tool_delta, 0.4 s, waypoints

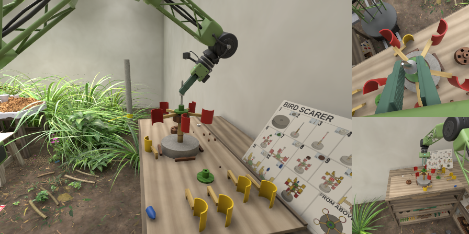R 22 139 725, -62 78 3, 5 0 100, 20. Base. Camera 413, 1 32 95, 100 -3 0

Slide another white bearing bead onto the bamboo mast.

R473500534500500500480 B500500500
